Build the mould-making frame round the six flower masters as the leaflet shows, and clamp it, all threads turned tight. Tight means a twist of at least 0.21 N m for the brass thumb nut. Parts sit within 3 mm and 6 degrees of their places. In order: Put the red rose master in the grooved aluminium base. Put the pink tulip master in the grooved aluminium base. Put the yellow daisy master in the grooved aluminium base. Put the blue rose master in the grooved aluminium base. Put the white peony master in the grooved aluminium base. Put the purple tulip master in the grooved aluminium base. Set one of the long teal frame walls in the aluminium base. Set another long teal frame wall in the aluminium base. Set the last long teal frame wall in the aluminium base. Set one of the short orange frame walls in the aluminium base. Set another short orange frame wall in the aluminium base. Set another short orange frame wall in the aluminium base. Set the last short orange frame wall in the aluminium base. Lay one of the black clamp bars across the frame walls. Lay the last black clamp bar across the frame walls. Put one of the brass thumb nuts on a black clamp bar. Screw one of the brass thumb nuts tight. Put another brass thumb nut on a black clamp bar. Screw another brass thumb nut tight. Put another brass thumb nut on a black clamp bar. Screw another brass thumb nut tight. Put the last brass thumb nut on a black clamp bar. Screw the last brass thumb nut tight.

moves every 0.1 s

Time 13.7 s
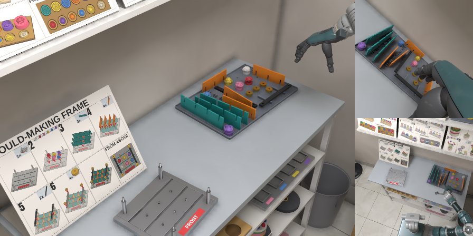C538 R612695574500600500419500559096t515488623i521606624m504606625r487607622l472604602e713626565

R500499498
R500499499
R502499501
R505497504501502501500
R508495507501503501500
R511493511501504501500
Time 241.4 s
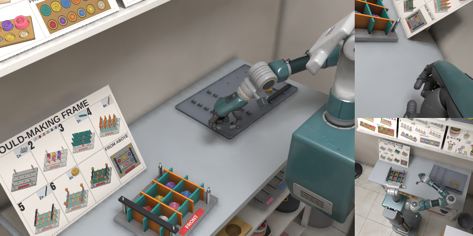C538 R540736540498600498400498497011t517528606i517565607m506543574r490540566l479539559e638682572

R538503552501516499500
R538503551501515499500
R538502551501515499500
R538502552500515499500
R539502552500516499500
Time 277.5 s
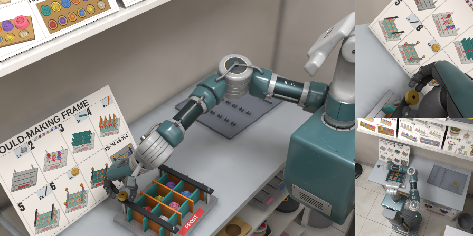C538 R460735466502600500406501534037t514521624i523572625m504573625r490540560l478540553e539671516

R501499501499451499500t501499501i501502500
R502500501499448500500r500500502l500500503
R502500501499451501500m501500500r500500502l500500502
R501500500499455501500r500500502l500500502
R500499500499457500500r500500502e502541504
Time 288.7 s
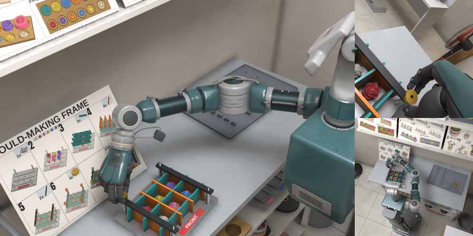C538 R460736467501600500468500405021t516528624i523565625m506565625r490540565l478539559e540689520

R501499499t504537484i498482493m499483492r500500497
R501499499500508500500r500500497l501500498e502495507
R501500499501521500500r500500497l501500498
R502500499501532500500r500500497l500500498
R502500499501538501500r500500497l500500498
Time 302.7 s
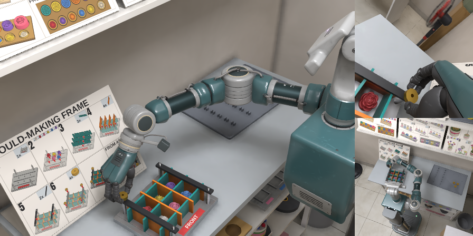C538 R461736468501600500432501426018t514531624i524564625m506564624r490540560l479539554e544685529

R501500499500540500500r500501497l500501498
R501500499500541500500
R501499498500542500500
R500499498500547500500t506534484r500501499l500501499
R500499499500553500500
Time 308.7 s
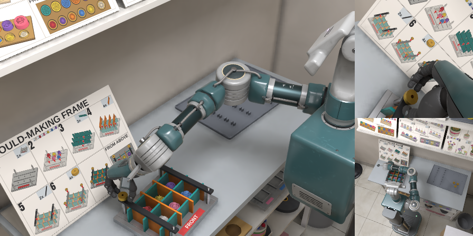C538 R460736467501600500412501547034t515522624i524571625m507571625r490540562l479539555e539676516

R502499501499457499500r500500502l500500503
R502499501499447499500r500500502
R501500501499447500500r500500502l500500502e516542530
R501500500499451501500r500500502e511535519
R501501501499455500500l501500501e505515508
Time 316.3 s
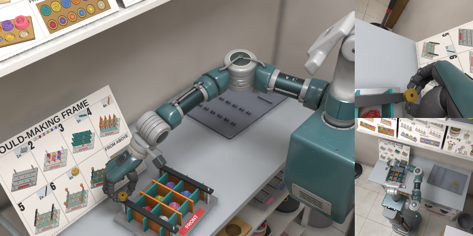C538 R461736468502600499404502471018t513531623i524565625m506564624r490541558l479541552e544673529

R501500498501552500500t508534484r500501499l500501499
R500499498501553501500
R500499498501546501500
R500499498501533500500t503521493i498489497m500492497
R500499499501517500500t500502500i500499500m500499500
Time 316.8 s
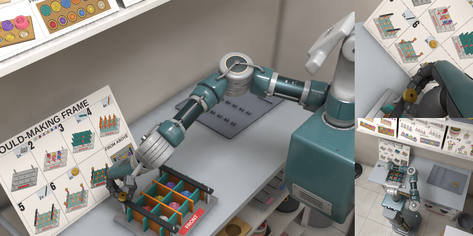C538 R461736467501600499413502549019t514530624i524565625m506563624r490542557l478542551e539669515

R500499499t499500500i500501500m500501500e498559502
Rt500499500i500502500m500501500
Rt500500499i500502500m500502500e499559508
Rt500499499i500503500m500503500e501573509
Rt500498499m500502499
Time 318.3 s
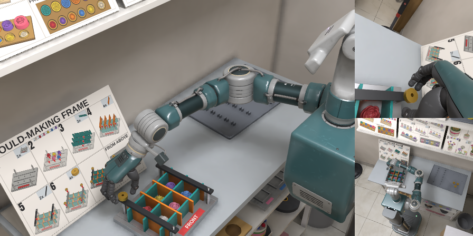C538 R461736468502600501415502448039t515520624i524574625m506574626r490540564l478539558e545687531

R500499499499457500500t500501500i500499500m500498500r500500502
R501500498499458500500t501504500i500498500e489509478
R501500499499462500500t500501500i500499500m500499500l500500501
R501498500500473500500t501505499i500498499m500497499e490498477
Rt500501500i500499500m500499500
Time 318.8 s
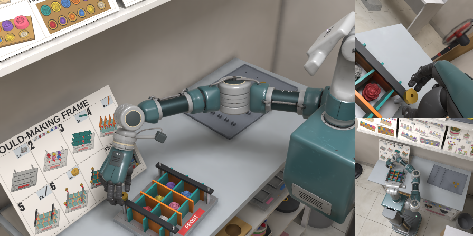C538 R460736468501600500465500406034t515522624i524572625m506572625r490540566l479539560e541690521

R501499500500497501500
Rt500498500
Rt500499500
Rt500501500i500499500m500499500
Rt500506500i500493500m500493500
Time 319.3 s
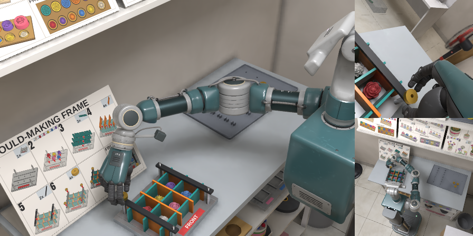C538 R460736468501600500468500405032t515523624i524570625m506570625r490540566l479539560e541690520

Rt500511500i500489500m500489500
Rt500507499i499497499m500496499r500500499l500500499
Rt502517495i498492497m500493496r500500497l500500498
Rt504530487i498486494m500487492l501500497
Rt504534484i498482494m499483492r500500497
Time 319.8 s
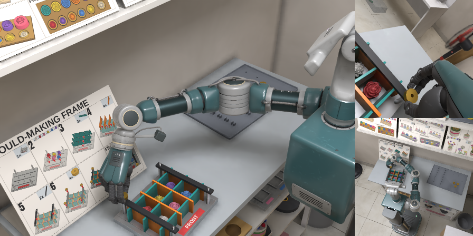C538 R460736468501600500468500405019t515531623i524565625m506565624r490540563l479539557e541690520

R501499499500510500500t504534484i497481493m499482492r500500497l501501497
R501500499501525500500r500500497
R501500499501536500500r500500497l500500498e509487524
R500500499500540500500m500484493r500500497l500500498
R501501499500541500500e505484513
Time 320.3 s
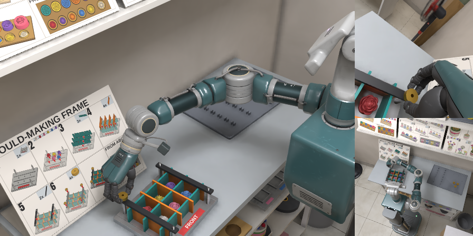C538 R461736468502600500426501433018t516531624i523565625m505563624r490540559l479540554e544685529

R501501499500542500500t503534484r500501498l500501498
R501500499500542500500
R500500499501544500500
R500500499501549500500r499501499l500501499
R500500499501554501500
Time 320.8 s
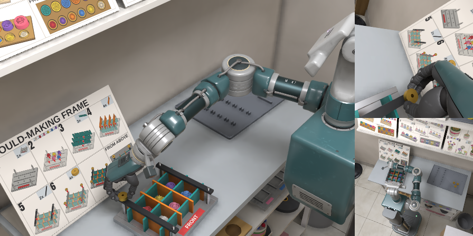C538 R461737467502600500400502507018t516531624i523565625m505564624r490541557l478541552e543676526

R500499499501550501500
R500499499501541500500t501528489i499485496m500487495r500501499
R500499499500525500500t500511497i500494499m500495498r500501500
R500499500500511500500t501500500i500501500m500500499r500499500
Rt502499500i499502500m500501500
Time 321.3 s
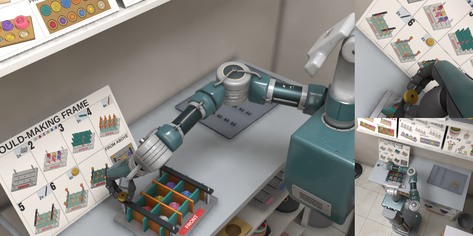C538 R460736467501600499415501553022t514528624i524565625m505565625r490541557l478541551e538676515

Rt502500500i499503500m500501500
Rt501500499i499503500m500502500
Rt501498500i500504500m500503500r500501500
Rt501498499i500501500
R501500499500498500500t501497500i500501500m500502500r500500501l500500501
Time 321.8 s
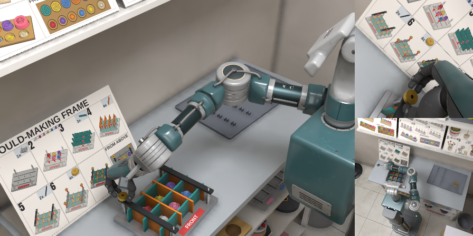C538 R460736467501600499415501553028t516525624i523569625m505568625r490541557l478541551e538676514

R501499499500487500500t500494500i500503500m500505500r500499504
R501499500500473500500i501504500m501505500r500499503l501498505
R502499501499458499500r500500506l500499504
R502500501499447499500r500500505l500499502
R502500501499446500500i500501500r500500504l500500502e516545530
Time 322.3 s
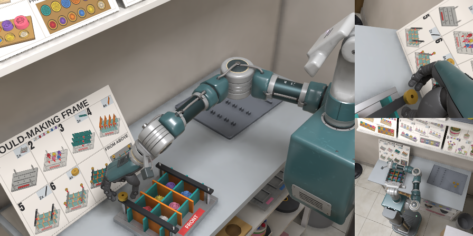C538 R460736467502600501400502491038t515520624i524573625m506573625r490540564l478540556e542678526

R501500500499451501500r500500502e511534519
R501502501499455500500r500500502e505513508
R500498500499456500500l500500502
R500499499499457500500
R500499499499458500500l501499502e490512479
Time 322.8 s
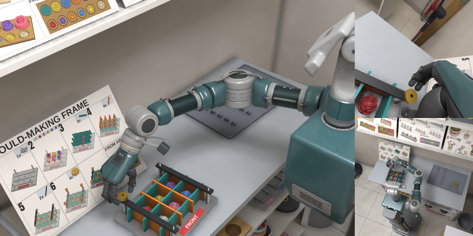C538 R460736468502600501436501423039t515520624i524574625m506573625r490540566l478540559e544690529

R501500499499460500500t500508500i500497500m500497500r500500499l501499500e488502474
R501499498499469500500t500501500i500499500m500499500r500500499l501500501e489496475
R501500499500483501500t500504500i500498500m500498500l501500500
Rt501514497i499492499m500493498r500500498l500500498
Rt500502500i500499500m500499500r500500501l499500500
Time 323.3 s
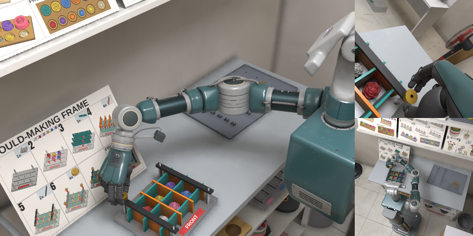C538 R460736468501600500468501405024t516528623i523568625m506568624r490540565l479539558e540690520

Rt499495501m500502501r500500501l500500501
Rt499495501i501502500m500498501
Ri500501501m500491501
Rt501512497i499495499m500496498r500500499l500500499
Rt500502500i500499500m500499500r499500500l500499500
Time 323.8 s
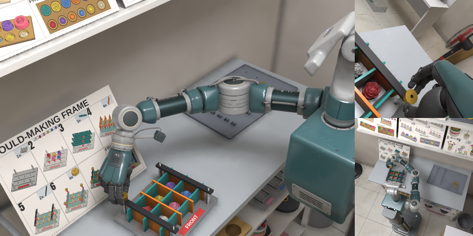C538 R460736467501600500468501405024t515528623i523568625m506565625r490540566l479539559e540690520

Rt500501501i500495500r500500501l500500501
Rt500496501i501492501m500501501
Rt501509498i500497499m500496498r500500499l500501499
Rt501517495i499495498m500492497r500500497l501500497
R502500501500507500500l501500497
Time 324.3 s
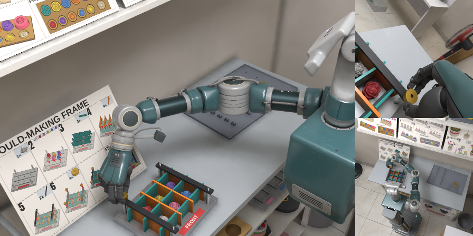C538 R460736468501600500467501406020t516529624i524565625m506564624r490540565l479539558e540690520

R502499500500520500500t501518494i499492497m499492497r500500497l501500497e508495519
R502499500500532500500t502521493i498490497m499490496r500500497
R501500500500538500500t503522492i498490496m499489495r500500497l501500498
R501500500500540501500t503523491i498489496m500488495r500500497l500500498
R502499499500540501500t503527489i498487495m500487494r500500497l500500498
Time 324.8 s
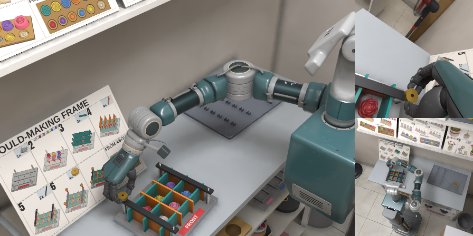C538 R461737468501600500420501440019t515531623i524565624m506564624r490540560l479539554e545683530

R501499499500541500500t502523491i498489496m500489495l500500498
R501499498500543500500t503526489i498486495m500486494r500501497l500501498
R501499498500548500500t503530487i498485495m500485493
R500499499500553501500t504531486i498484495m500484493l500501499
R500498499500552501500m499484493r500501499l500501499
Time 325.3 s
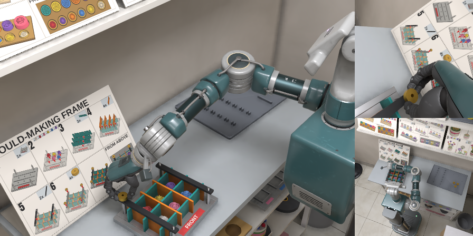C538 R461737467501600499402501519019t515530623i524565624m507564624r490541557l478541552e542672524

R500498499501545500500
R500498499500532500500t502517495i499492498m499492497
R500498499500516500500t500501500i500501500m501500500r500499500l500499501
R501498500500505500500t500499500m501501500
Rt501499500i500502500m501502500e500556504
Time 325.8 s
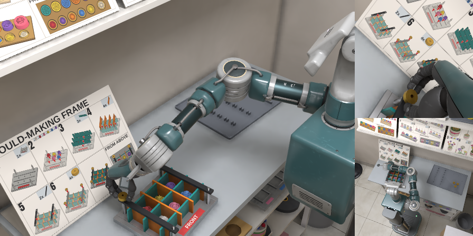C538 R461736467501600499415501553023t514527624i524566625m506565625r491540557l478540552e538672514

Rt501499500i500502500m500502500e501556505
Ri500503500m500502500e501565505
Rt500499499i500501500
Ri500499500r500500501
R502500499500492500500t500494500i500503500m500505500r500499502l501500502
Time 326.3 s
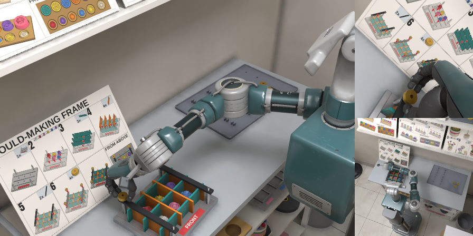C538 R461736467501600500415501553027t515526623i524567625m507568625r491540557l478540552e539688515

R501499499500479500500i500505500r500501504l501499504
R501499501500463500500t500495501m500505501r500500504l500499503
R501500501499450499500i500503501r500499503e515501534
R502500501499446499500r500500502l500500502e515499531
R501499501499450500500r500500502e511492522
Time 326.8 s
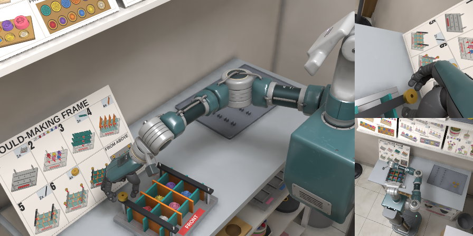C538 R461736468502600500402502481039t515520624i524574626m507574626r491540562l478539557e544688528

R501499500499455501500r500500502e505492512
R500499500499457500500r500500502l500500502
R500499500499458500500
R500500499498459500500t500502500i500498500m500498500r499501502e493514485
R501501499499460500500t500504499i499497499m500498499l501500501e490504479
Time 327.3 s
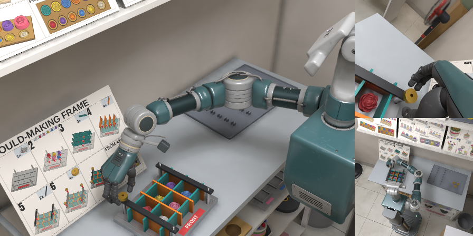C538 R460736468501600500441501419037t515521624i524572626m507573626r490540565l478539559e544690528

R501500499499463500500t500501500i500498500m500498500e488497474
R501499499499475500500t500503500i500497500m500498500
R501499499500489500500t501509499i500495499m500495499r500500498l500500498
Rt500500501i500501500m499500500r501500500l500499500
Rm500502500r500500501l500500501
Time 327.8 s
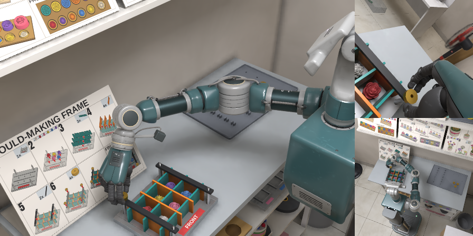C538 R460736468501600500467500406029t515525624i524569625m506570625r490540565l479539559e541689520

R501499500500500500500t500499501i500500501m500499501r500500501l500500501
Rt500506500i500492500m500492500
Ri500489500m500489500
Rt500506500i500494500m500494500
R502500500t500506499i499497499m500498499
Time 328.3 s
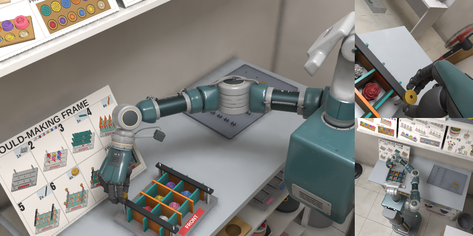C538 R460736467501600499467500406022t515527625i524564626m506564626r490540566l478539560e540689520

Rt502521493i498491497m500492496r500500498l501500498
R502500501500501500500t504533486i498485494m499486492r500500497
R501501500500511501500t504533485i498483493m499484492r500500497l501500497
R502501499501524501500t504533485i497482493m499483492r500500497e509493522
R502500500501534501500t504536484i496481493r500500497l501500497
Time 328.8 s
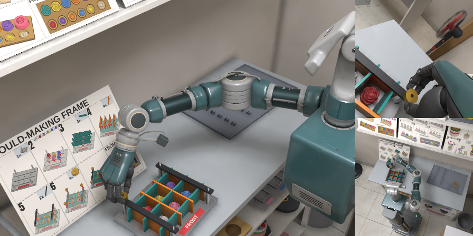C538 R461736468501600500447501415018t514530624i525564625m505564625r490540562l479539556e542688525

R501500500501539500500t504530488i497484495m500486494r500500497
R501500500500540500500t505529488i497485495r500500497l500500498
R501501499500540501500t506532486i497483494m500485493r500501497l500500498
R501500499501541501500t506534485i496482493m499484493l500501498
R501500499501543500500t506533485i496483493r500501498l500501498
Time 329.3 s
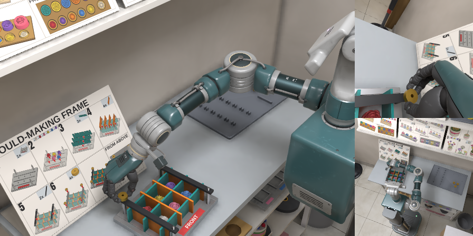C538 R461736467501600501405501470018t514531624i524564625m505564625r490541558l479540553e545676530

R500500499500548500500t506532486
R500499499500553500500t506530487i497483494m501485494r499501498l500501499
R500499499500550501500t504526490i498485495m501488495
R500499499501542501500t503524491i499487496m500489496
R501499499501527500500t501511497i499495498m499495498r501500500
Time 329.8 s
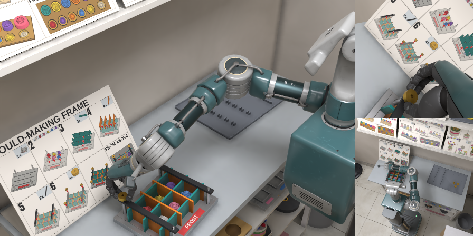C538 R461736467501600500413500548019t514530624i524564625m506564625r490542556l478541551e539671516

Rt501500500i499501500m499500500r501499501l500499500
Rt501500500i499502500m500501500
Rt501499500i499502500m500502500
Rt501499500i500502500
Rt501496500i500504500m500504500l501500501
Rt501496500i500504500r500499502l501499503
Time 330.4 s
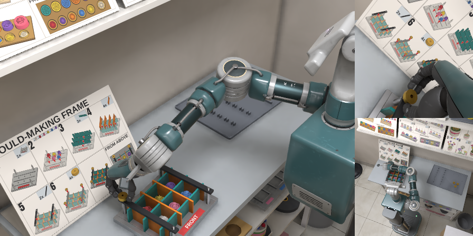C538 R461736467501600500415501553026t515526624i523568625m505567625r491541557l478540552e538671513

Rt500497500i500502500m501503500r499501505
Rt500499500m501501500r499500505l500499505
Rt500499500i501501500m501502500r500499504l500500504e501557510
R501499500499489500500t500497500i501504500m500504500r500499503
R501499500499475500500m500504500r500500502l500500502
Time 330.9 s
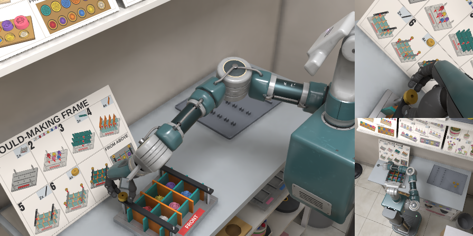C538 R460736467502600500412501548034t515522624i524572625m506571625r490540563l479539558e538671514

R502499502499459500500i500502500r500500502
R502499501500448500500r500500502l500500501
R501499501500447500500t500499500
R501500500499452500500
R501500500499455500500e506546512
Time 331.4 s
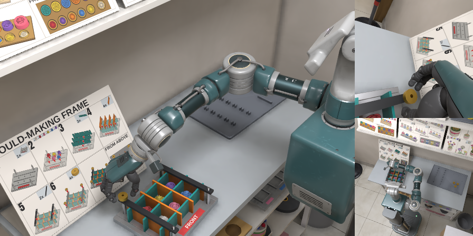C538 R461736467502600501405502469039t515520624i524574625m506574625r490540566l478539559e544677529

R500500500499457500500
R501501501499458500500e498528493
R500498500499459500500t500501500m500499500
R501500499499461500500t500509499i499496500m500496499r500501499e490504478
R501500499499468500500t500501500i499500500m500499500r500501500
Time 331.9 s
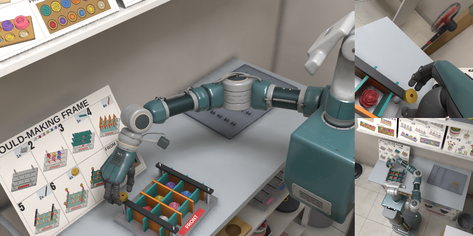C538 R461736468501600500450501413035t515522624i524573625m506573625r490540566l478539559e543690525

R500499499500482501500t500509498i500496499m500495499r500500499l501500499
Rt500498500i501500500m500500501r500500501l501500501
R502500500500499500500
Rt500495501m500502500l500500501
R501499500t500498501
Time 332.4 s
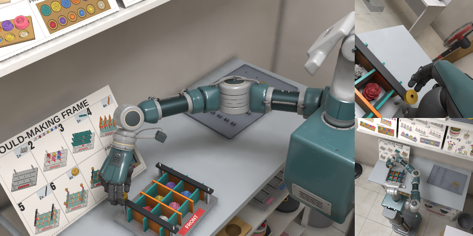C538 R461736467501600499465500406034t515522624i524571625m506571625r490540566l479539560e541690521

Rt500503500i500496500m500494499
Rt500510500i500491500m500489500
Rt500503499i499498500m500499500
Rt501513497i499495499m500497498r500500498l500501498
Rt503526491i498490497m500490495r500500497l501500497
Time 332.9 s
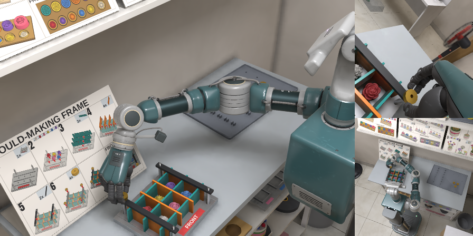C538 R460736468501600500465500406022t515529624i524566625m506566624r490540565l479539559e541690521

Rt504536484i498483494m499484493l501500497
R501500499500505500500r500500497l501500497
R501500499501519500500t504535484i497481493m499483493r500500497
R500500499501531500500r500500497l500500498e509487522
R500501499501538500500t504533485i497482494m500485494r500500497l500500498
